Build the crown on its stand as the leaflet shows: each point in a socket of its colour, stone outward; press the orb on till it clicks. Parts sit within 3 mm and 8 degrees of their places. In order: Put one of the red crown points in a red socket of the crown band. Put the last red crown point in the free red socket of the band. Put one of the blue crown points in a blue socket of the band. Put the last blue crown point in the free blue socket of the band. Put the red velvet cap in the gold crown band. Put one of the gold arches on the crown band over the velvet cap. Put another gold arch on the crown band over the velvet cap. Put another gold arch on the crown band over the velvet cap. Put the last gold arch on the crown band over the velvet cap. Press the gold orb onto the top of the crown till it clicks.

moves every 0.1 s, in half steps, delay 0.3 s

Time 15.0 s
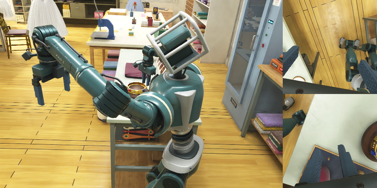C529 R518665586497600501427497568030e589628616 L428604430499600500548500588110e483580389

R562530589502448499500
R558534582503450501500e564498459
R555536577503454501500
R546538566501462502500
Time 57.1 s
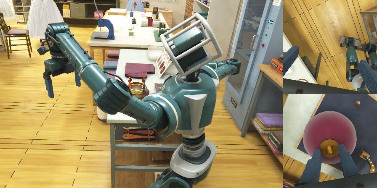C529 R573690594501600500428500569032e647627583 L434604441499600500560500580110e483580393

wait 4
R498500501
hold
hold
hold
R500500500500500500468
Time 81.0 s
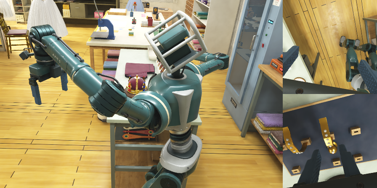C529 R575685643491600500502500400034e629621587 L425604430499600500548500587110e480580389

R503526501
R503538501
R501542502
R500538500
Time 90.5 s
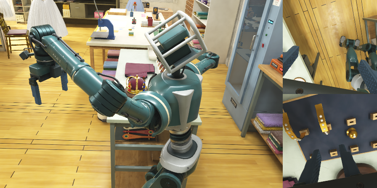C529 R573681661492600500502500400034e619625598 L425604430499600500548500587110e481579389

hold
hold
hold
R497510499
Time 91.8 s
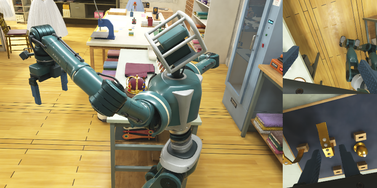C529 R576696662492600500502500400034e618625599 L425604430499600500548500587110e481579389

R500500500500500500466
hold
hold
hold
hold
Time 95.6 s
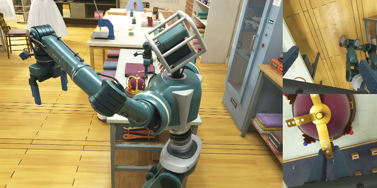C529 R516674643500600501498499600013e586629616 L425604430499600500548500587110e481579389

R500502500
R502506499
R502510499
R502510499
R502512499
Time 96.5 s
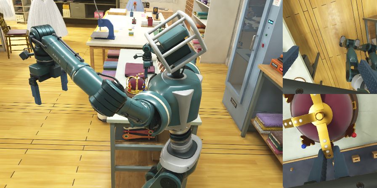C529 R516679643500600500498500600013e587630616 L425604430499600500548500587110e481579389

R500510500
R500510500
R500512500
R500512500
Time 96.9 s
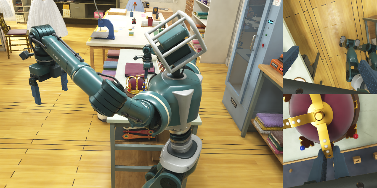C529 R516681643500600500498500600013e587630616 L425604430499600500548500587110e481579389

R500510500
R500510500
R500510500
R500508500
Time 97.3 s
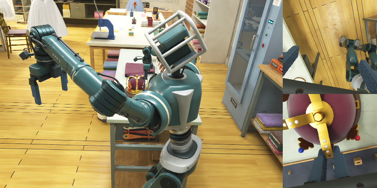C529 R516683643500600500498500600013e587630616 L425604430499600500548500587110e481579389

hold
hold
R500502500499500498521
hold
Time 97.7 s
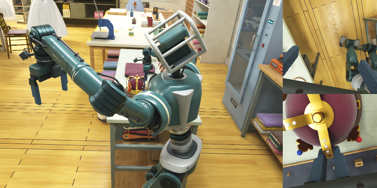C529 R516685643500600501498499600013e587631616 L425604430499600500548500587110e481579389

hold
hold
R500500500
hold
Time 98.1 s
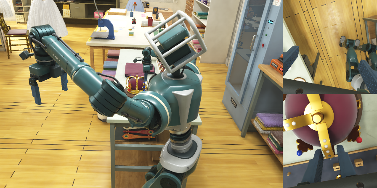C529 R516685643501600500498500600034e586631616 L425604430499600500548500587110e481579389

R500492500
R500476500
R500456500
R500440500
R509438507500512500500
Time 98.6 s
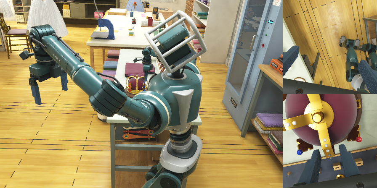C529 R516683643501600500498500600034e586631616 L425604430499600500548500587110e481579389

R525448515500538500500
R540466525499560498500
R549484531499572498500
R552496532499578498500
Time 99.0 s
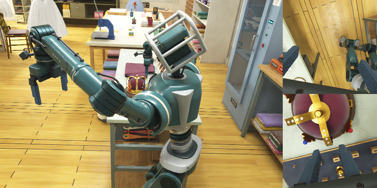C529 R518672644501600500505500600034e586629616 L425604430499600500548500587110e481579389

R553502531499580498500
R552504532499580498500
R552506532499580498500
R553508534497580499500
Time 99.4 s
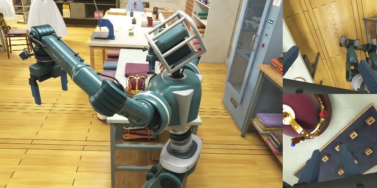C529 R528669650501600499556500583034e591628615 L425604430499600500548500587110e481579389

R552510532497578499500
R550510533497578499500
R550510533499580498500
R550508533500580500500
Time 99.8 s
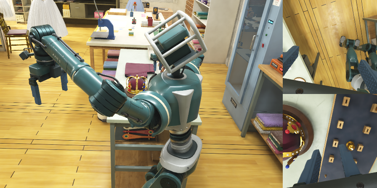C529 R541670658501600496595500530034e597628612 L425604430499600500548500587110e481579389

R552508532498578501500
R552510532498578501500
R550512533498580501500
R550512533498580501500
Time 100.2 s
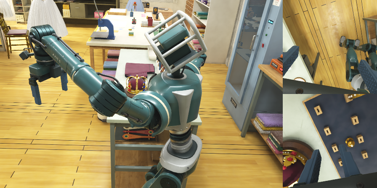C529 R550672664499600495598500479034e600627611 L425604430499600500548500587110e481579389

R550514533498578501500
R550518533498578501500e508504498
R551520535499580503500e508506498
R547524532501574502500e506504499
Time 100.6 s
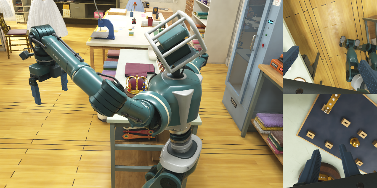C529 R563675672495600495564500423034e603626610 L425604430499600500548500587110e481579389

R542530528501566502500
R531536521500548500500
R517534513500526500500
R505526504500510500500
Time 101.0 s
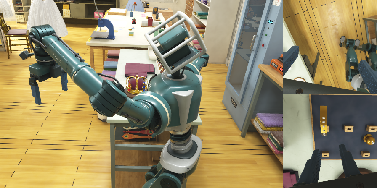C529 R573680679492600499514500401034e604627609 L425604430499600500548500587110e481580389

hold
hold
hold
R501510502
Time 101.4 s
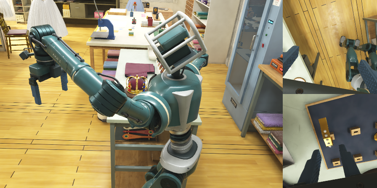C529 R575686680492600499502500400034e604628609 L425604430499600500548500587110e481580389

R499524503
R499536503
R500540500
R500536500
R500526500
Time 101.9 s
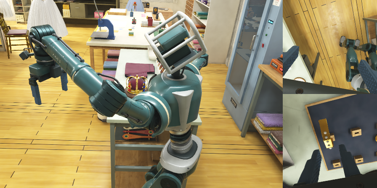C529 R575689681492600500502500400034e603628610 L425604430499600500548500587110e481580389

R500514500
hold
hold
hold
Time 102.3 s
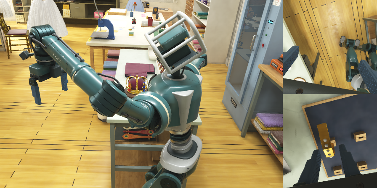C529 R576695681492600500502500400034e602629610 L425604430499600500548500587110e481580389

R500500500502500499466
hold
hold
hold
hold
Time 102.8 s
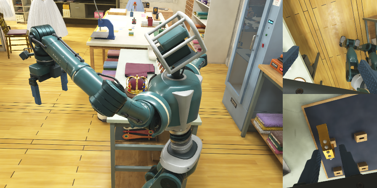C529 R576696681492600500502501400026e603628610 L425604430499600500548500587110e481580389

hold
R500492500
R500476500
R497460499500494500500
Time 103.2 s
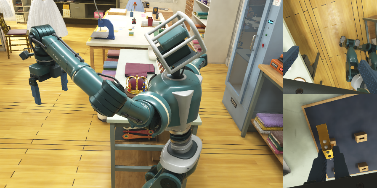C529 R576696681492600500502501400013e603628610 L425604430499600500548500587110e481580389

R492450498500486500500
R480452493500466500500
R468460489499444498500
R460468487501428497500
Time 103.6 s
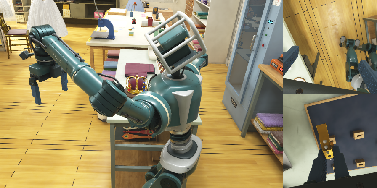C529 R575688680492600500507501400013e603628609 L425604430499600500548500587110e481580389

R457474486501422497500
R459478485500420500500
R457482486500422500500
R458486488502422499500
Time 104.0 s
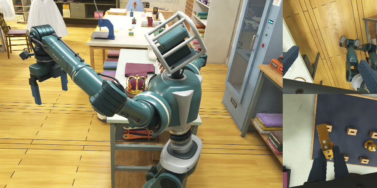C529 R568682678494600497547501412013e602628610 L425604430499600500548501587110e481580389

R457488486502422499500
R457488486502422499500
R457488486502420499500
R458488488500420500500
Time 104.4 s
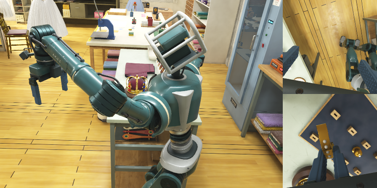C529 R558678675497600495591501459013e597629613 L425604430499600500548501587110e481580389

R458488488500422500500
R458488488502422499500
R455488487503420501500
R455488487501422502500e482496506
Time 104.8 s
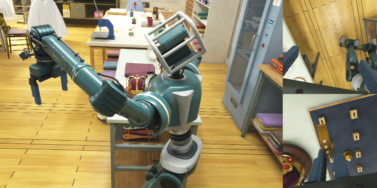C529 R549675672500600495599500516013e592630615 L425604430499600500548501587110e481580389

R455490487501422502500
R458490488501422502500
R458490488500420500500
R455488487500420500500
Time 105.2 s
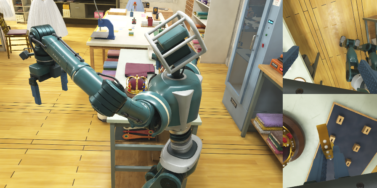C529 R539672670502600497573501568013e587630616 L425604430499600500548501587110e481579389

R455488487501422502500
R455488487501422502500
R458488488501422502500e477492504 Le501500502
R455488487501420502500
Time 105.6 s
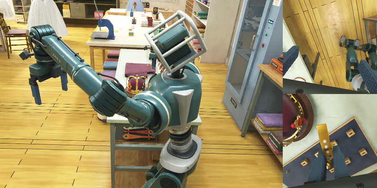C529 R531670667503600498529501596013e583630617 L425604430499600500548500587110e481579389

R455488487501422502500
R455490487500420500500
R456492489498422501500
R455494487498422501500
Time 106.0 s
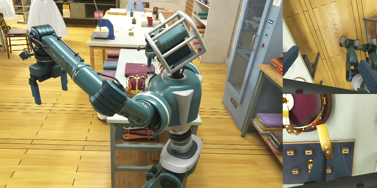C529 R521668665502600500471500596013e578630618 L425604430499600500548500587110e481579389

R455496487498420501500
R457502486500422500500
R457508486501422502500
R460520487500426500500e475500501
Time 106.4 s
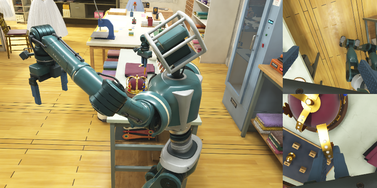C529 R511666662501600500423501564013e571630619 L425604430499600500548501587110e481579389

R463534489498434501500e475504501
R474540492498454501500e484510500
R486538497500478500500e497508499
R497526499501492502500e503508501
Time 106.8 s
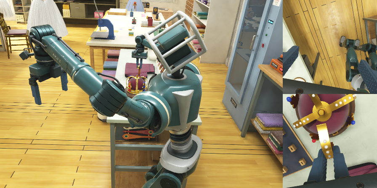C529 R502670659501600500400501508013e563630619 L425604430499600500548500587110e481579389

Re503508501
R501502502500500500500
hold
hold
